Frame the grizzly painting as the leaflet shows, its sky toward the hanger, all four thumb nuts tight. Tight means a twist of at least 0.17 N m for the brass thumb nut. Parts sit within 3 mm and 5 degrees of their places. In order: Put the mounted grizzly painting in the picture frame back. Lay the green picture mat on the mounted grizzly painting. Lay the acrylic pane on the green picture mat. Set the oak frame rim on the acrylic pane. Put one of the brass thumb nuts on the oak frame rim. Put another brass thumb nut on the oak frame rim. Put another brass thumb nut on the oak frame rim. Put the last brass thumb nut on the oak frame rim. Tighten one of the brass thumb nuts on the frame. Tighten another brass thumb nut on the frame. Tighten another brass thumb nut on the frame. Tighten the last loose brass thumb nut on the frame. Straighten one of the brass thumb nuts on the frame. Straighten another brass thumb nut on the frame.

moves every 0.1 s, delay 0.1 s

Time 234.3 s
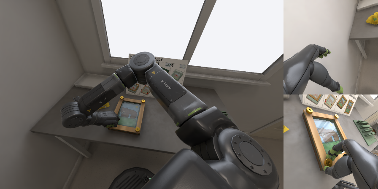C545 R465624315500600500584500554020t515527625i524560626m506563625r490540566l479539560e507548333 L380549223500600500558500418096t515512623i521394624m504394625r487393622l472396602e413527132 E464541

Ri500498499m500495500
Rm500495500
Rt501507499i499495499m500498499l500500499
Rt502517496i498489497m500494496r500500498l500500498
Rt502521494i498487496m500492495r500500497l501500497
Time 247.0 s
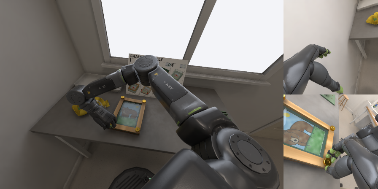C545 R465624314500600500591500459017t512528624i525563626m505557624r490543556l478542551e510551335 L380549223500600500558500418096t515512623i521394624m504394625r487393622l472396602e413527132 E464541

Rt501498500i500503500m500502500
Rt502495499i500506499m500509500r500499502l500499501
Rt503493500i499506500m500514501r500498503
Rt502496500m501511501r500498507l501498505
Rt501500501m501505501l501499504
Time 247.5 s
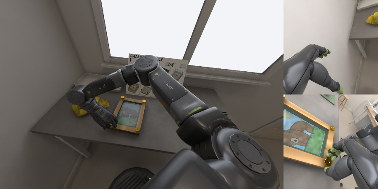C545 R465624314500600500591500459031t514522624i525569625m505568625r490541558l478541552e511551335 L380549223500600500558500418096t515512623i521394624m504394625r487393622l472396602e413527132 E464541

R501497500m501500500r500500503
R501490501500499500500i499500500r500500502l500500502
R501483504500497500500r500500502
R502483511500492500500r500500502l500500502e501485499
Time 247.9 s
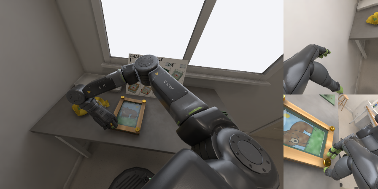C545 R465621315500600500591500460032t515523625i524570626m506570625r490541564l478539557e511549335 L380549223500600500558500418096t515512623i521394624m504394625r487393622l472396602e413527132 E464541

R504488518500486500500r500500502l500500502e500482498
R505491521500482500500e497479496
R504492521500481500500
R504491519500480500500l501500501
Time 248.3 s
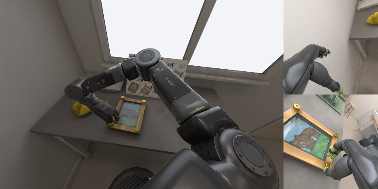C545 R466617322500600500598500478031t515524625i523570626m506570625r490541566l478539559e511542335 L380549223500600500558500418096t515512623i521394624m504394625r487393622l472396602e413527132 E464541

R505492518500480500500e501486498
R504491517500480500500e500480496
R504491516500480500500e502482497
R504491515500481500500
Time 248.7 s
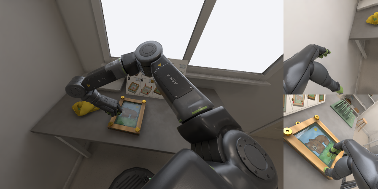C545 R467614329500600499600500507031t515524625i523570626m506570625r490541566l479539560e512536334 L380549223500600500558500418096t515512623i521394624m504394625r487393622l472396602e413527132 E464540

R504491515500481500500
R504492515501481500500
R505493514501480500500
R505493514500480500500
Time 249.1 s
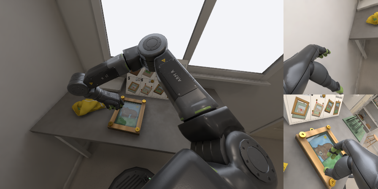C545 R469610335500600500594500533031t515524625i523570626m506570625r490541566l479539560e515532334 L380549223500600500558500418096t515512623i521394624m504394625r487393622l472396602e413527132 E464541

R505493515500480500500
R504494515500481500500
R504495516500481500500
R505497516500480500500
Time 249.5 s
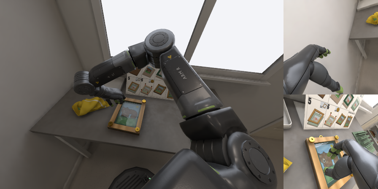C545 R470608341500600500581500558031t515524625i523570626m506570625r490541566l479539560e521529336 L380549223500600500558500418096t515512623i521394624m504394625r487393622l472396602e413527132 E464541

R505498516501480500500
R505500516500480500500
R504501516500481500500
R504503517500481501500
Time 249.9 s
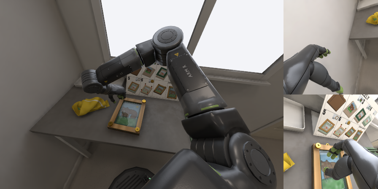C545 R472608347501600500562500579031t515524625i523570626m506570625r490541566l479539560e528528337 L380549223500600500558500418096t515512623i521394624m504394625r487393622l472396602e413527132 E464541

R504505517500481501500
R505506517500481500500
R505507518501480500500
R504508518501480501500
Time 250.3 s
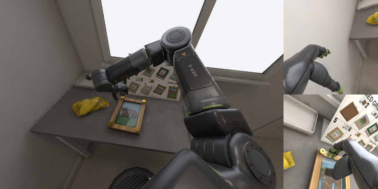C545 R473610354501600500538500592031t515524625i523570626m506570625r490541566l479539560e536529339 L380549223500600500558500418096t515512623i521394624m504394625r487393622l472396602e413527132 E464541

R504509519500480501500
R504510519500482500500
R504510519500484500500e520513505
R504509516500489500500e518517505 Le499501500
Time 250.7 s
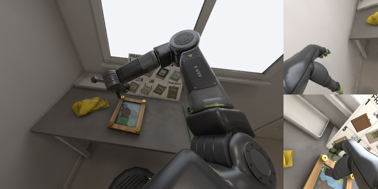C545 R475614361501600500512500599031t515524625i523570626m506570625r490541566l479539560e544532340 L380549223500600500558500418096t515512623i521394624m504394625r487393622l472396602e413527132 E464540

R504507513500494501500e514516504
R502504508e507508502
hold
hold
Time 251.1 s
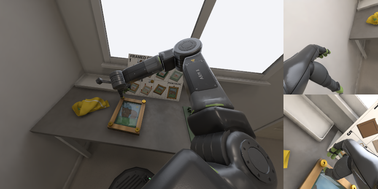C545 R476617366500600500504500600031t515524625i523570626m506570625r490541566l479539560e547536341 L380549223500600500558500418096t515512623i521394624m504394625r487393622l472396602e412527132 E464540

hold
hold
R501501500
R500507501
R500514501
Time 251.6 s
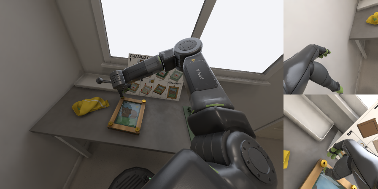C545 R476617366500600500504500600031t515524625i523570626m506570625r490541566l479539560e547537342 L380548223500600500558500418096t515512623i521394624m504394625r487393622l472396602e412527132 E464541

R500516501
R500514501
R500508500
hold
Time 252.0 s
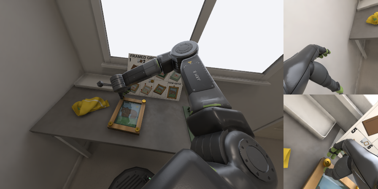C545 R475623366500600500504500600031t515524625i523570626m506570625r490541566l479539560e545540342 L380548223500600500558500418096t515512623i521394624m504394625r487393622l472396602e412527132 E464541

R501499500
hold
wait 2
R501500501t500504500i500497500m500498500
Rt500506500i500495500m500495500
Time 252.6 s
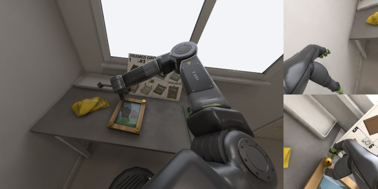C545 R475623366500600500504500600030t515524625i523569626m506569625r490541566l479539560e546540342 L380548223500600500558500418096t515512623i521394624m504394625r487393622l472396602e412527132 E464541

Rt500506500i500495500
Rt500501500i500494500m500495500
Ri500494500m500495500
Ri500494500m500495500
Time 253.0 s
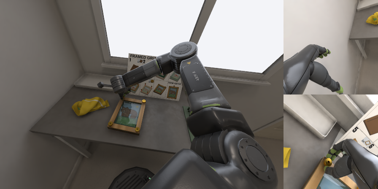C545 R475623366500600500504500600021t515527625i524563626m506563625r490541566l479539560e546540342 L380548223500600500558500418096t515512623i521394624m504394625r487393622l472396602e412527132 E464541

R501500501500504500500i500500499m500495500
R501500500500523500500m500495500
R501500500500544500500m500495500
R500499500500557500500m500495500
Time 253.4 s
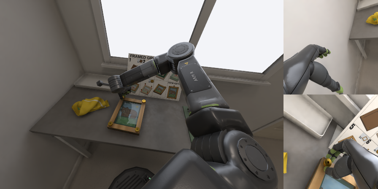C545 R476623366500600500534500594019t514526625i524563625m506557626r490541566l479539560e539541342 L380548223500600500558500418096t515512623i521394624m504394625r487393622l472396602e412527132 E464541

R499499500500560500500t501507499i500499500m500499499e454513494
R499499500500561500500t503513497i499496499m500497497r500500498l500500498
R499499501500561500500t504519495i499494498m499494496r500500497
R500500502500561500500t504516495m499492496l501500497
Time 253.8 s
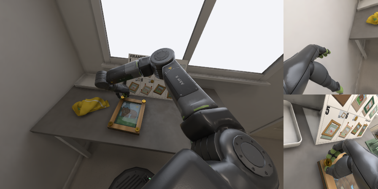C545 R475624366500600500592500538016t513528624i523561625m506558625r490541564l479539558e523548340 L380549223500600500558500419096t515512623i521394624m504394625r487393622l472396602e413527132 E464540

R501499502500561500500i499495499m499491496r500500497e471516491
R501499502500561500500t504515496i499494499r500500497l501500498
R501499502500560500500r500500497l500500498
R501499501500560500500
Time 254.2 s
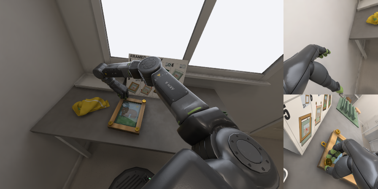C545 R475624366500600500590500457016t514529624i523561625m506558625r490541561l479539555e514555337 L380549223500600500558500418096t515512623i521394624m504394625r487393622l472396602e413527132 E464541

R502499502500561500500r500500497l500500498
R502499502500561500500
R503499502501561500500r500501497l500501498
R503499501501561500500e549497517
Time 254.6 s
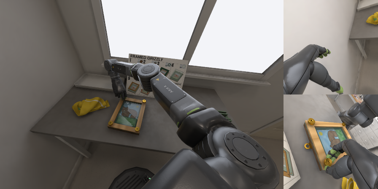C545 R475624366501600500529500404016t514529624i523561625m506558625r490541558l479540553e518561338 L380549223500600500558500418096t515512623i521394624m504394625r487393622l472396602e413527132 E464541

R503499501500562501500
R503499501500562501500t504515496r499501499l500501499
R503499500500562501500
R503498500500561501500
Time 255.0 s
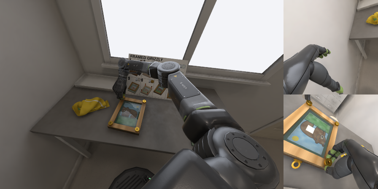C545 R475624366501600501447501415016t514529624i523561625m505558625r490542557l478541552e543559343 L380549223500600500558500418096t515512623i521394624m504394625r487393622l472396602e412527132 E464541

R503498500500561501500r500501499l500501499
R503498499500555501500
R502499498500551501500
R501498498500539502500
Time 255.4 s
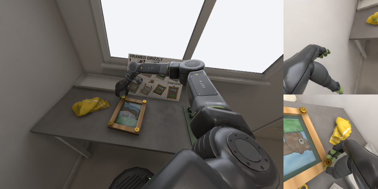C545 R475624367502600500403501477016t514529624i523561625m505558625r490543556l478542551e563554341 L380549223500600500558500418096t515512623i521394624m504394625r487393622l472396602e412527132 E464541

R500498497500522502500
hold
hold
hold
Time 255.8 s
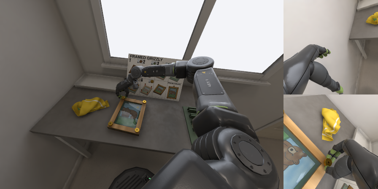C545 R475624366500600500400500496016t514529624i523561625m505557625r490543556l478542551e566551341 L380549223500600500558500418096t515512623i521394624m504394625r487393622l472396602e412527132 E464541

Rt502508498i500496499m500496498
Rt500501500i500499500m500499500
Rt500499500i500501500m500501500
Rt500499500i500502500m500502500
Rt500499500i500503500m500502500
Rt501498500i500503500m500503500
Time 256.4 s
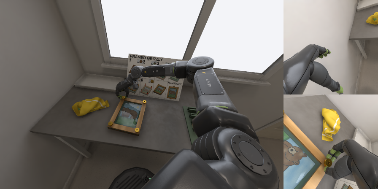C545 R475624366500600500400500495021t514526625i523563625m505560626r490543556l478542551e566551341 L380549223500600500558500418096t515512623i521394624m504394625r487393622l472396602e412527132 E464541

Rt501494500i500506500m500510500r500498502l500499501
Rt501495500r500498506l501497503
Rt501499500i500504500m501506500r500500505l501498506
Rt500502500r500500503l501499504
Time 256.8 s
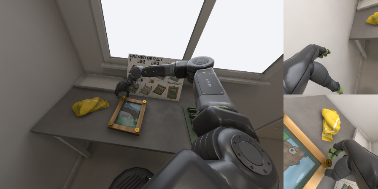C545 R475624366500600500400500495033t515521625i523569625m506569626r490541561l478540554e566551341 L380549223500600500558500418096t515512623i521394624m504394625r487393622l472396602e412527132 E464541

R501499501500492500500r500500502
R502499500500474499500r500500502l500500502
R502500500500459499500t500501500r500500502
R500500500500448500500r500500502
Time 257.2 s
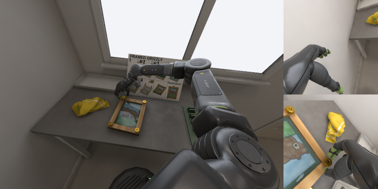C545 R476623366501600500406501466031t515523625i523569625m506569626r490541563l478540557e562555342 L380549223500600500558500418096t515512623i521394624m504394625r487393622l472396602e412527132 E464541

R500500500500442501500r500500502l500500502
R499499499500438500500
R500499500500438499500r500500501
R499499500500437499500r500499501
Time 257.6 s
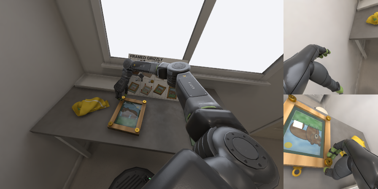C545 R476623366500600500462500408031t515524625i523569625m506569626r490541565l478540559e539560343 L380549223500600500558500418096t515512623i521394624m504394625r487393622l472396602e412527132 E464541

R500500500500437499500
R500499499500437499500
R501498500501437499500
R501498501501438499500
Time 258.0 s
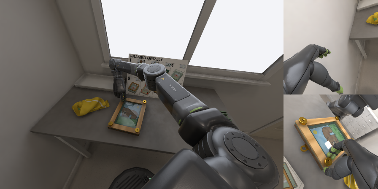C545 R476624366499600499547500412031t515524625i523569625m506569626r490540566l478540559e517560338 L380549223500600500558500418096t515512623i521394624m504394625r487393622l472396602e413527132 E464541

R502499501501438499500e490482496
R502499501501437499500
R502498501501438499500
R501499501501438500500
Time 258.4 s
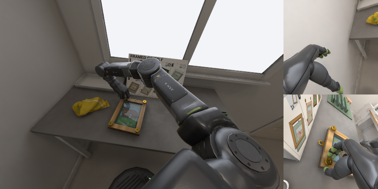C545 R476623366500600500598500479031t515524625i523569625m506569626r490540566l478540559e516553338 L380549223500600500558500418096t515512623i521394624m504394625r487393622l472396602e413527132 E464541

R501499501501438500500
R501499500500438500500
R501499500500439500500
R501499500500439500500
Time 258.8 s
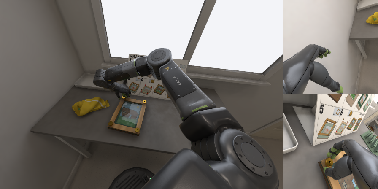C545 R476623366500600500579500561031t515524625i523569625m506569626r490540566l478540559e527544340 L380549223500600500558500418096t515512623i521394624m504394625r487393622l472396602e413527132 E464541

R501499499500438500500e541482505
R501500499499438500500e550491505
R501500499499440500500
R501499500500451501500
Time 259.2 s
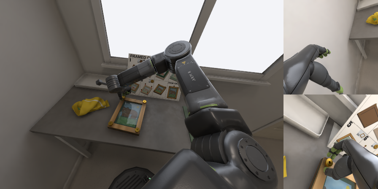C545 R476623366501600499504501600031t515524625i523569625m506569626r490540566l478540559e545539342 L380548223500600500558500418096t515512623i521394624m504394625r487393622l472396602e412527132 E464541

R501498500500466501500t500503500i500499500m500498500
R501500501500482501500t500506500i500495500m500494500
Rt500506500
Rt500506500i500495500m500494500
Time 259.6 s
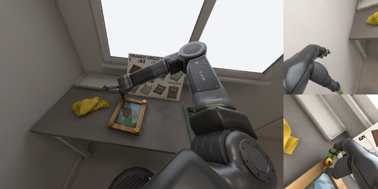C545 R476623366500600500472500596022t515528625i523566625m506565626r490540566l478540559e554539342 L380548223500600500558500418096t515512623i521394624m504394625r487393622l472396602e412527132 E464541

Rt500500499i500495500m500494500
Ri500495500m500499499
R500499500500502500500i500495500m500500499
R500500500500519500500t501507499i500499499m500496498
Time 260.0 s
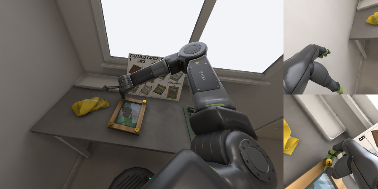C545 R476623366500600500473500596020t515527624i524561626m507563626r490540566l478540559e554539342 L380548223500600500558500418096t515512623i521394624m504394625r487393622l472396602e412527132 E464541

R501500500500540500500t501512498i499498498m500493498r500500497l501500498
R501500500500554500500
R500499500500559499500t502511497i499496498r500500497l501501497
R500499500500560499500t502512497i499494499m499493498r500500497
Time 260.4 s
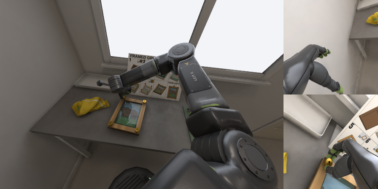C545 R476623366500600500538500593018t514530624i524562625m507562626r490540563l479540557e539542342 L380548223500600500558500418096t515512623i521394624m504394625r487393622l472396602e413527132 E464541

R500500500500560500500t502513496m499492497l501500498
R500500500500559500500t502514496i499493498r500500497l500500498
R501499500500559500500l500500498
R501500500500559500500r500501497l500500498e468513491
